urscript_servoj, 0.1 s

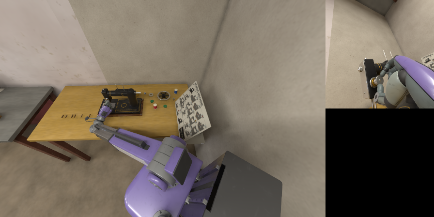R joints -5 62 203 -112 -91 168, 741 -146 948, 66 -74 -10, -48 -53 70, 2, tips 11 31 105, 19 63 103, 7 31 73, -8 28 67, -17 30 58. Torso joints 697. Base. Head -55 52. Camera -1 110 1669, 35 -50 -79, -82 -58 0
servoj([-0.0895, 1.0877, 0.203, -1.9583, -1.5901, 2.9329])
rq_move(251)
set_thumb([0.011, 0.031, 0.105])
set_index([0.019, 0.063, 0.103])
set_middle([0.007, 0.031, 0.073])
set_ring([-0.008, 0.028, 0.067])
set_little([-0.017, 0.030, 0.058])
set_torso([0.697])
set_base([0.000, 0.000, 0.0000])
set_head([-0.9581, 0.9085])

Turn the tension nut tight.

servoj([-0.0869, 1.0896, 0.204, -1.9587, -1.5857, 2.9304])
rq_move(234)
set_thumb([0.012, 0.026, 0.105])
set_index([0.018, 0.068, 0.104])
set_middle([0.007, 0.032, 0.074])
set_ring([-0.008, 0.028, 0.068])
set_little([-0.017, 0.030, 0.059])
set_base([0.000, 0.000, 0.0001])
